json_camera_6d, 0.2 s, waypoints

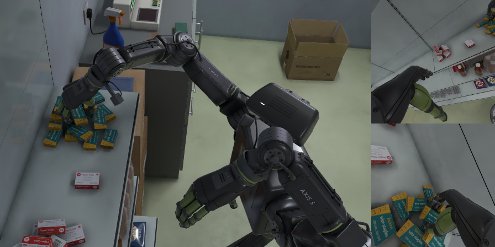R -318 -26 1378, -14 49 86, -90 29 -32, 47, tips 15 16 124, 24 77 125, 6 78 125, -10 40 66, -21 39 59. L 47 182 992, -8 69 72, 97 -11 21, 96, tips 15 12 123, 21 -106 124, 4 -106 125, -13 -107 122, -28 -104 102. Base. Camera 2302, 8 -69 -72
{"right": {"position": [-0.318, -0.026, 1.378], "rotation": [0.409, 0.820, -0.401, -0.901, 0.294, -0.320], "gripper": 0.047, "thumb": [0.015, 0.016, 0.124], "index": [0.024, 0.077, 0.125], "middle": [0.006, 0.078, 0.125], "ring": [-0.010, 0.040, 0.066], "little": [-0.021, 0.039, 0.059]}, "left": {"position": [0.047, 0.182, 0.992], "rotation": [-0.219, -0.714, 0.665, 0.973, -0.107, 0.205], "gripper": 0.096, "thumb": [0.015, 0.012, 0.123], "index": [0.021, -0.106, 0.124], "middle": [0.004, -0.106, 0.125], "ring": [-0.013, -0.107, 0.122], "little": [-0.028, -0.104, 0.102]}, "base": [0.000, 0.000, 0.000]}

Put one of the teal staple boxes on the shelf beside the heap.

{"right": {"position": [-0.319, -0.022, 1.387], "rotation": [0.415, 0.816, -0.403, -0.897, 0.293, -0.331], "gripper": 0.046, "thumb": [0.015, 0.016, 0.124], "index": [0.024, 0.077, 0.125], "middle": [0.006, 0.078, 0.125], "ring": [-0.010, 0.040, 0.066], "little": [-0.021, 0.039, 0.059]}, "left": {"position": [0.047, 0.181, 0.992], "rotation": [-0.219, -0.714, 0.665, 0.973, -0.107, 0.205], "gripper": 0.096, "thumb": [0.015, 0.012, 0.123], "index": [0.021, -0.106, 0.124], "middle": [0.004, -0.106, 0.125], "ring": [-0.013, -0.107, 0.122], "little": [-0.028, -0.104, 0.102]}, "base": [0.000, 0.000, 0.000]}
